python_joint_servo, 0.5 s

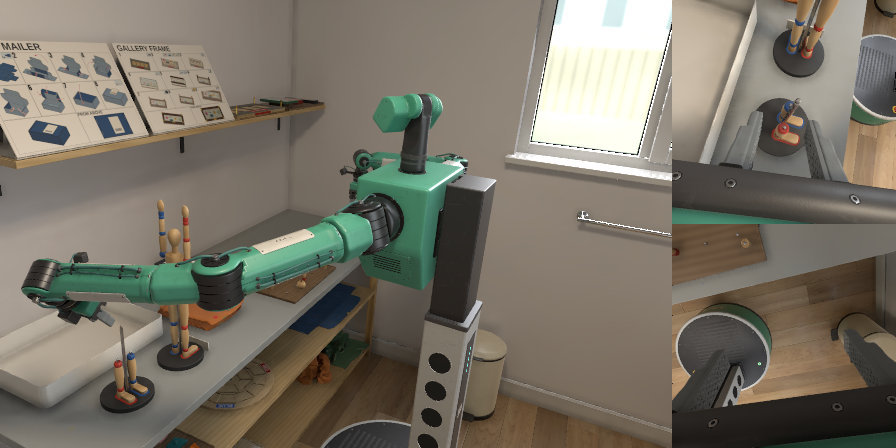R joints 21 86 -19 123 -92 94 -146, 419 -456 280, 0 0 -100, 0 -100 0, 110. L joints 73 69 -75 49 124 -95 -103, 579 641 255, 8 -62 -78, -99 -14 1, 41. Torso joints 702. Base. Camera -406 1335 927, 43 -83 -34, -88 -48 6
right.servo_j([0.364, 1.497, -0.330, 2.145, -1.609, 1.637, -2.544])
right.gripper.move(0.110)
left.servo_j([1.272, 1.211, -1.305, 0.851, 2.163, -1.658, -1.796])
left.gripper.move(0.041)
torso.move(0.702)
base.move(0.000, 0.000, 0.000)

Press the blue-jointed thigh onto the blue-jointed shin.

right.servo_j([0.366, 1.497, -0.329, 2.145, -1.608, 1.640, -2.544])
left.servo_j([1.491, 1.289, -1.282, 1.086, 2.105, -1.665, -1.388])
torso.move(0.701)
